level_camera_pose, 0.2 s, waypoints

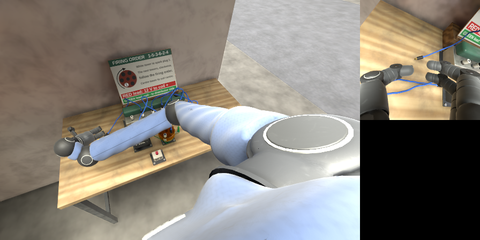R -487 760 512, -9 73 68, 83 -32 45, 26, tips 0 -25 158, 15 24 160, -15 24 160. Base. Head -38 50. Camera 899, 0 77 64, 100 0 0
R378690378491573568583468545026t500500500i500500500m500500500 B500500500 E500500

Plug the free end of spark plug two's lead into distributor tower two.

R378695386506575566593472524026i500500501
